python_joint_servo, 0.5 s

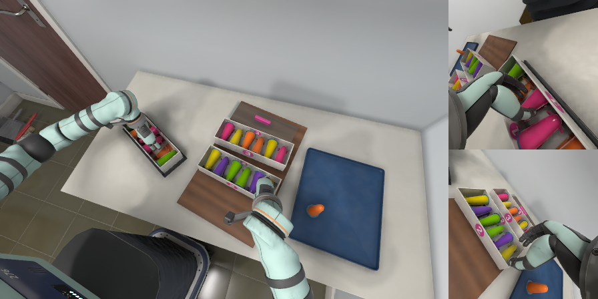R joints 26 66 -10 124 84 -93 60, 466 -301 172, 0 0 -100, 98 20 0, 38, tips 13 14 105, 18 65 106, 3 65 105. L joints 54 37 -39 83 112 -110 -30, 503 152 59, 8 25 -97, 30 92 26, 33, tips 12 -16 104, 18 -62 105, 3 -62 105. Torso joints 237. Base. Camera 317 -292 760, 36 22 -91, 43 -90 -5
right.servo_j([0.447, 1.158, -0.167, 2.167, 1.458, -1.616, 1.040])
right.gripper.move(0.038)
right.move_thumb(0.013, 0.014, 0.105)
right.move_index(0.018, 0.065, 0.106)
right.move_middle(0.003, 0.065, 0.105)
left.servo_j([0.947, 0.639, -0.672, 1.441, 1.955, -1.926, -0.520])
left.gripper.move(0.033)
left.move_thumb(0.012, -0.016, 0.104)
left.move_index(0.018, -0.062, 0.105)
left.move_middle(0.003, -0.062, 0.105)
torso.move(0.237)
base.move(0.000, 0.000, 0.000)

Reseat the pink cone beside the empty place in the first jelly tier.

right.servo_j([0.448, 1.159, -0.167, 2.167, 1.459, -1.616, 1.040])
right.move_thumb(0.013, 0.015, 0.105)
right.move_middle(0.003, 0.064, 0.105)
left.servo_j([0.922, 0.617, -0.651, 1.415, 1.921, -1.926, -0.553])
